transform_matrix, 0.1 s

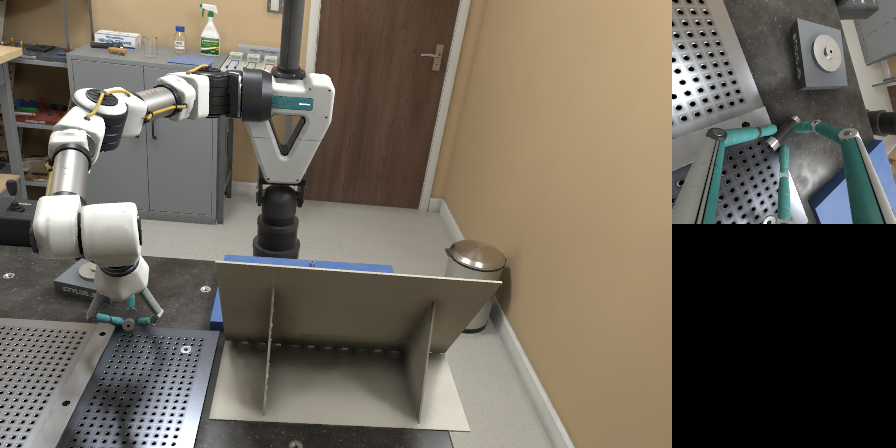R 588 -318 31, -49 -5 -87, -51 82 24, 30, tips 0 -19 199, 20 11 199, -20 11 199. Base. Camera 1461 -140 680, -87 19 -45, 15 98 11
matrix: -0.707 -0.512 -0.488 0.588 -0.563 0.825 -0.049 -0.318 0.428 0.240 -0.872 0.031; gripper: 0.030; thumb: 0.000 -0.019 0.199; index: 0.020 0.011 0.199; middle: -0.020 0.011 0.199
base: 0.000 0.000 0.000

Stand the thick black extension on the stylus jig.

matrix: -0.707 -0.511 -0.489 0.587 -0.563 0.825 -0.048 -0.319 0.428 0.241 -0.871 0.028; gripper: 0.011; thumb: 0.000 -0.010 0.200; index: 0.010 0.006 0.199; middle: -0.010 0.005 0.199
